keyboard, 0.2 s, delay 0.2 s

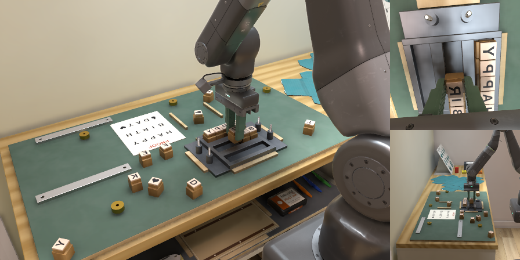R 84 468 747, 0 100 -1, -52 0 85, 26. Base. Camera 528, -2 52 85, 100 3 0

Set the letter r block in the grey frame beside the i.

> d1 f5 x26
